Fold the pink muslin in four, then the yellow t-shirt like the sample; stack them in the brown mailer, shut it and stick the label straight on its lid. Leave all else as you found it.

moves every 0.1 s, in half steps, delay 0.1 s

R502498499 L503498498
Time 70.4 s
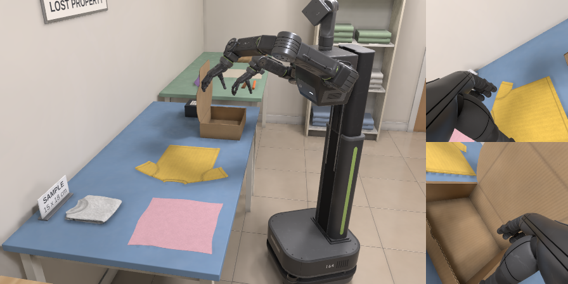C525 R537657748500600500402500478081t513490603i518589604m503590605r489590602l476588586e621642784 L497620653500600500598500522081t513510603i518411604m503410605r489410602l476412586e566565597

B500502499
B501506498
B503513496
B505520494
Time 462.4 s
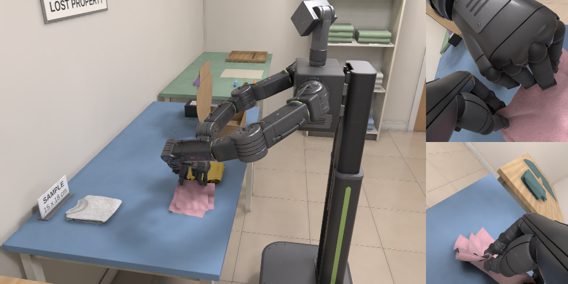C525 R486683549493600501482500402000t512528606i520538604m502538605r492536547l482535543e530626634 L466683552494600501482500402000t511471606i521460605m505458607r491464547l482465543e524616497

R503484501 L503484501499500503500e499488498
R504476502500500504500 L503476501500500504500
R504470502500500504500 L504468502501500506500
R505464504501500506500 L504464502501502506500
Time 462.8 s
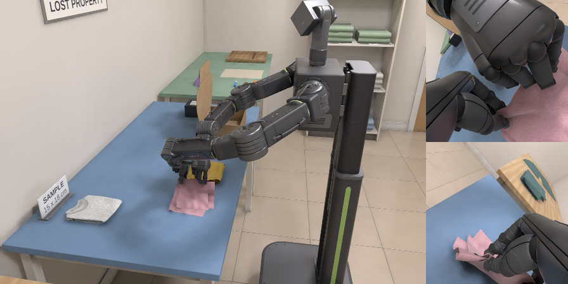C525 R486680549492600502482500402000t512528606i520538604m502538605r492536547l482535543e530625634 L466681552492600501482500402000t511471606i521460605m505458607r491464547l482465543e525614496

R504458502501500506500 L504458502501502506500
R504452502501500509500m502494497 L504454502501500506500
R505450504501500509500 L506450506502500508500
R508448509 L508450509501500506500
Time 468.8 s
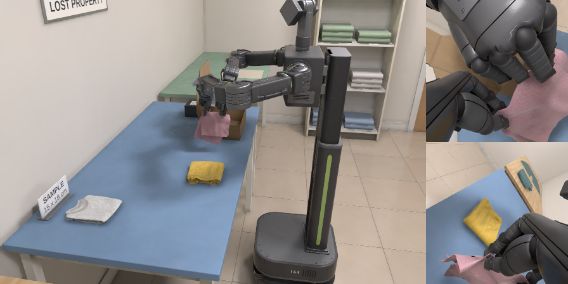C525 R507654658479598504483500401000t512529606i521539605m504540606r492536547l482535543e533610753 L487654661479598504482500402000t511471606i521460605m505458607r491464547l482465543e520603571

hold
hold
hold
hold
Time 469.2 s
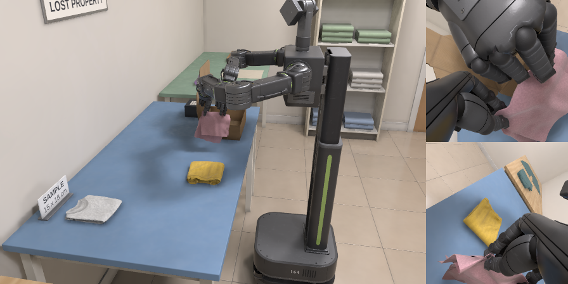C525 R507654658479598504483500401000t512529606i521539604m504540606r492536547l482535543e533610752 L487654661479598504483500402000t511471605i521460605m505458607r491464547l482465543e520603570

hold
hold
hold
hold
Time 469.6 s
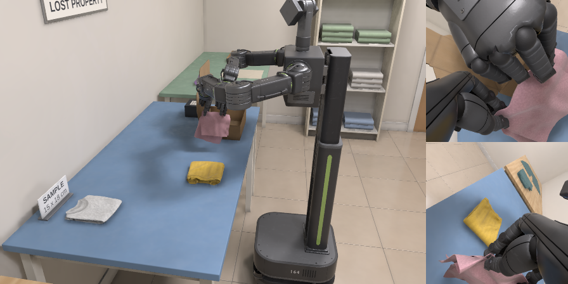C525 R507654658479598504483500401000t512529606i521539604m504540606r492536547l482535543e533610752 L487654661479598504482500402000t511471606i521460605m505458607r491464547l482465543e520603570

hold
hold
hold
R504500507 L504500507
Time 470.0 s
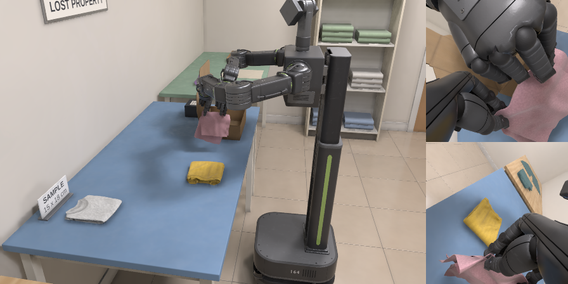C525 R507654658479598504483500401000t512529606i521539605m504540606r492536547l482535543e533610752 L487654661479598504482500402000t511471605i521460605m505458607r491464547l482465543e520603570

R507502512 L507504512
R510504520499500498500 L510508520499500498500
R510504524 L511510526
R513506530500500496500 L512512532500500496500
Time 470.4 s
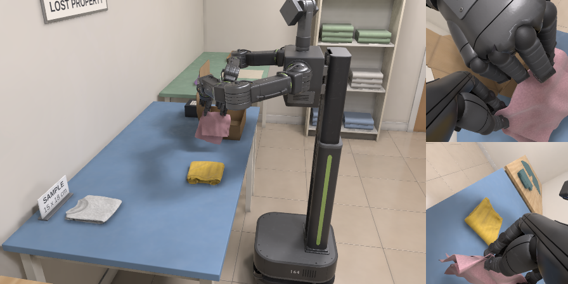C525 R508654660479598503483500401000t512529606i521539605m504540606r492536547l482535543e534610754 L487654663480598503482500402000t511471605i521460605m505458607r491464547l482465543e519603572

R514508536 L515514537
R517510541500500496500 L517516541500500496500
R518512545500502496500 L518518545
R517514548500502496500 L517520548500500496500
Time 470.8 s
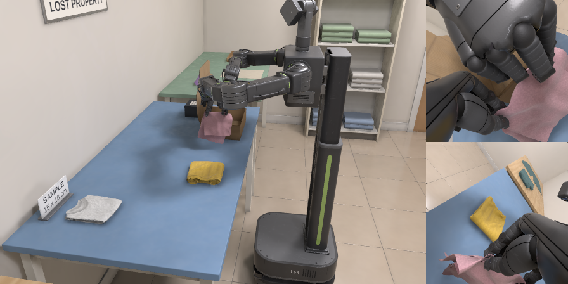C525 R510656665482598503483500401000t512529606i521539604m504540606r492536547l482535543e537611760 L489657669482598503482500402000t511471606i521460605m505458607r491464547l482465543e517604576

R517516548500500496500 L517520548500500496500
R514516547500500496500 L514520547500500496500
R513516546500500496500 L514520547e481508546
R511516547500500496500 L512520548501500497500e483508545
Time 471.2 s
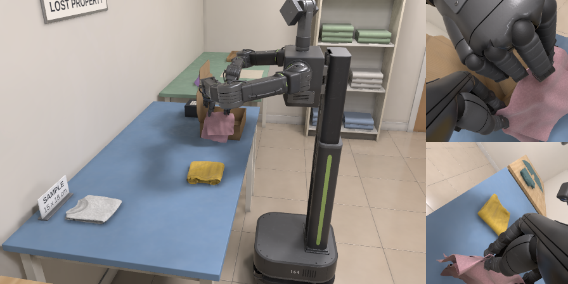C525 R513658674484599503482500402000t512529606i521539604m504540606r492536547l482535543e543612767 L492661677485599503482500402000t511471606i521460605m505458607r491464547l482465543e513606583

R512518548 L512520548e484510547
R512518548 L512522548e485512546
R511520549 L512522548e486512548
R510520548 L511520549
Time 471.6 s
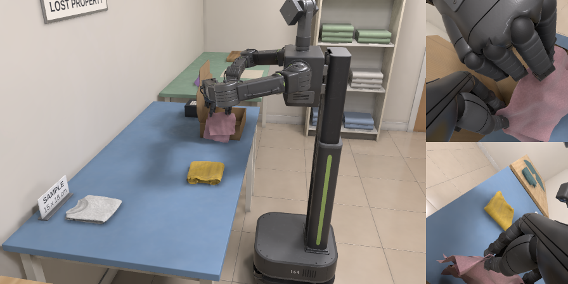C525 R514662682486599502482500402000t512529606i521539604m504540606r492536547l482535543e549613774 L494665686487599503482500402000t511471606i521460605m505458607r491464547l482465543e510608591

R510522548 L510520548
R511522547 L510520548
R511522547 L511522547
R511524547 L511522547
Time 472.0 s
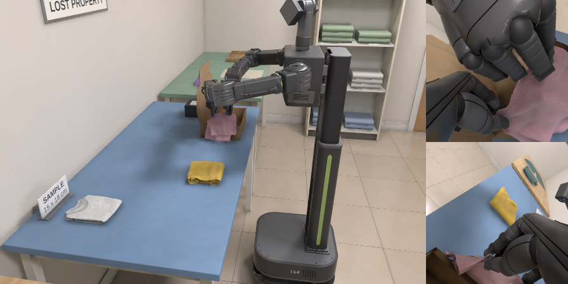C525 R516666691486599502482500402000t512529606i521539604m504540606r492536547l482535543e556614779 L495669695486599503482500402000t511471606i521460605m505458607r491464547l482465543e508610600

R511526547 L510522545
R510526545 L510524545
R509526543 L509526543
R508528542 L511526542
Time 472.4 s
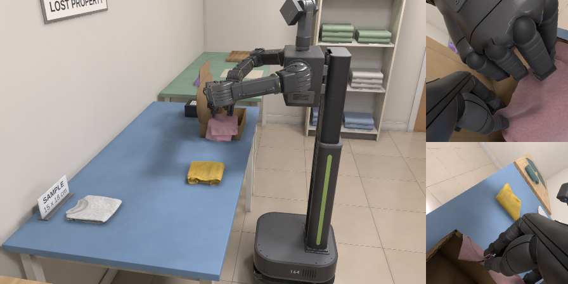C525 R518670700486599502482500402000t512529606i521539605m504540606r492536547l482535543e564615784 L497673703486599503482500402000t511471606i521460605m505458607r491464547l482465543e508613608

R508530542 L510526541e501514548
R509530539 L511526538
R509528534 L509524534
R508524530 L507522528
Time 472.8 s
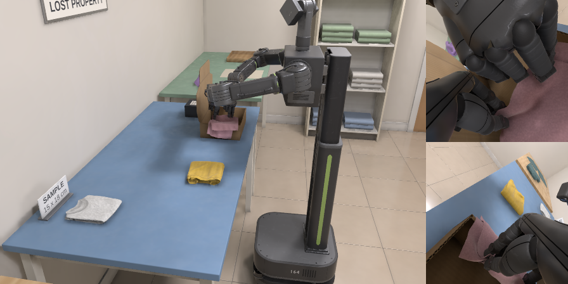C525 R519675707486599502482500402000t512529606i521539605m504540606r492536547l482535543e570615787 L498678711486599502482500402000t511471605i521460605m505458607r491464547l482465543e508616616

R505520525 L507518524
R506516518 L506514518
R505514513 L505510513
Re501494502 L504506507
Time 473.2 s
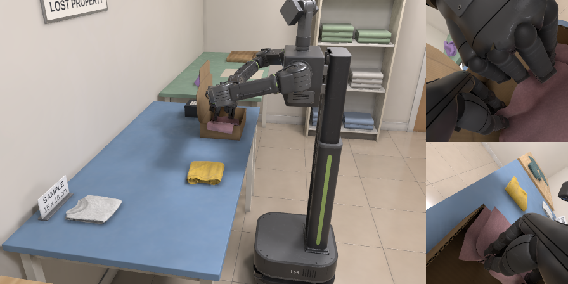C525 R520680712486599502482500402000t512529606i521539605m504540606r492536547l482535543e574616789 L499682716486599503482500402000t511471605i521460605m505458607r491464547l482465543e509618621

hold
hold
L501498497
hold
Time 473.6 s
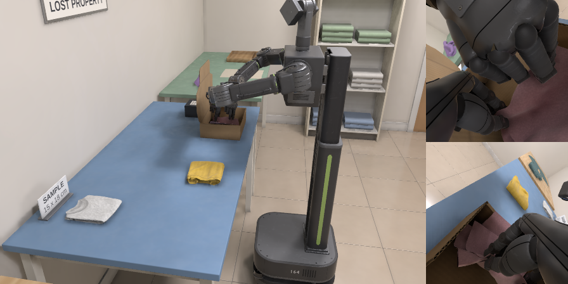C525 R520681713486599502482500402000t512529606i521539604m504540606r492536547l482535543e574615789 L499683717486599503483500402000t511471605i521460605m505458607r491464547l482465543e509619622

R502498499
hold
hold
L501498495
hold
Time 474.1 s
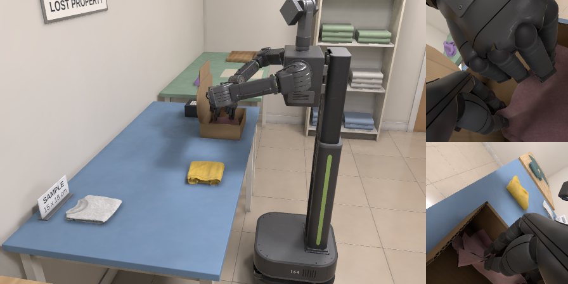C525 R520681713486599502482500402000t512529606i521539605m504540606r492536547l482535543e574615789 L499683717486599503482500402000t511471605i521460605m505458607r491464547l482465543e509619622

hold
hold
R503502501 L503502501
R503506505 L503504505
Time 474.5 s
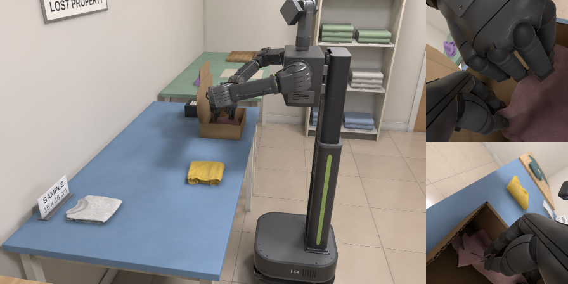C525 R520681713486599502482500402000t512529606i521539605m504540606r492536547l482535543e574615789 L499683717486599503483500402000t511471605i521460605m505458607r491464547l482465543e509619622

R502510511 L504508511499502498500
R503514517 L504512519
R505518520501500497500 L506516522
R506520522 L505518525
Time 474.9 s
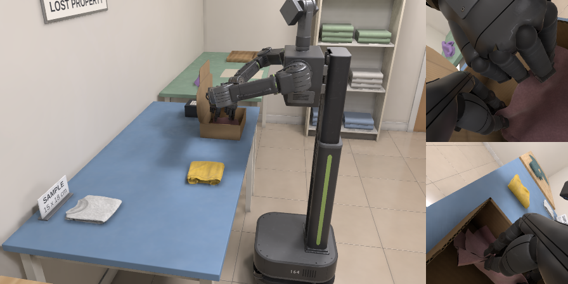C525 R520683716486599502482500402000t512529606i521539604m504540606r492536547l482535543e575615789 L499685719487599502482500402000t511471605i521460605m505458607r491464547l482465543e509620624

R505520525 L505518525500500500500
R505520525 L506516526
R505520525 L506516526
R505522525 L508518525499500498500
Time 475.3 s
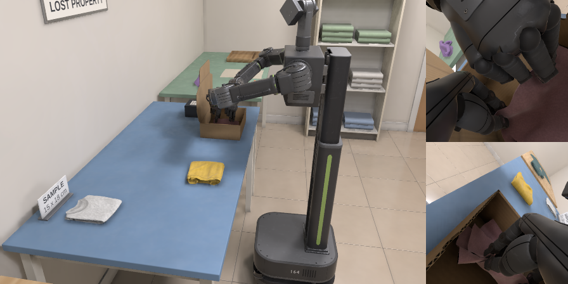C525 R521687721487599502482500402000t512529606i521539605m504540606r492536547l482535543e578616790 L500688724488599502482500402000t511471605i521460605m505458607r491464547l482465543e511623630

R506522526 L505518525
R506522526 L506516526
R506520526 L506516526
R505520525 L508516525e519526528
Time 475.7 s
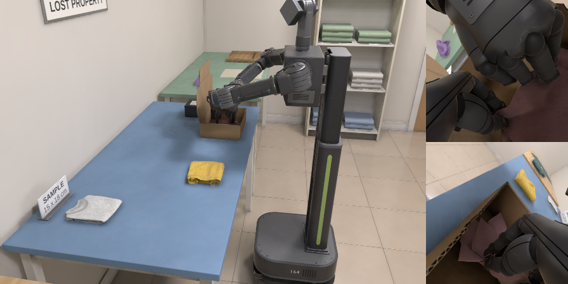C525 R522691726487599502482500402000t512529606i521539605m504540606r492536547l482535543e580616791 L501691729489599501481499402000t511471605i521460605m505458607r491464547l482465543e513626636

R506520526 L508516525e522530529
R508520525 L508518525e525530530
R508518525 L506516526e527528530
R506518526 L506516526
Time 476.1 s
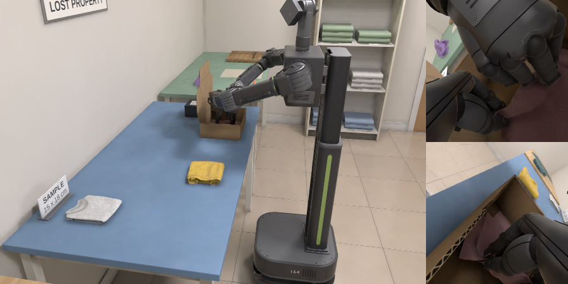C525 R523695730487599502482500402000t512529606i521539605m504540606r492536547l482535543e583617791 L502695734489599501481499402000t511471605i521460605m505458607r491464547l482465543e517630641

R505516525 L507516524
R506514522 L506514522
R506510518 L506510518
R504508511 L504506511
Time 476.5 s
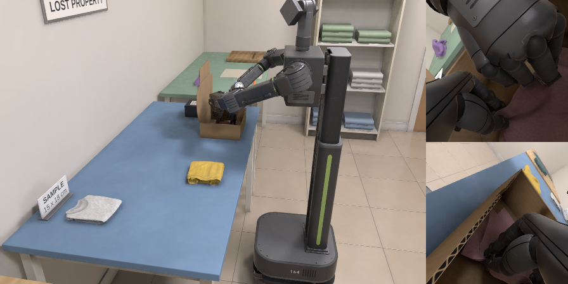C525 R524698735487599502482500402000t512529606i521539605m504540606r492536547l482535543e585617792 L503698739489599501481499402000t511471605i521460605m505458607r491464547l482465543e521633647

R501504506 L504502507
hold
R502498499499500498500
hold
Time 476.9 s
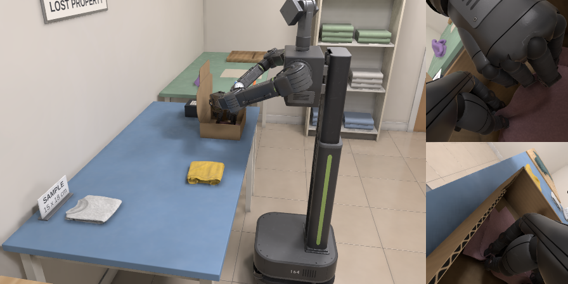C525 R524699737487599502482500402000t512529606i521539605m504540606r492536547l482535543e585617792 L503698740488599501482499402000t511471605i521460605m505458607r491464547l482465543e523634649

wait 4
R501500497
R501500495
hold
hold
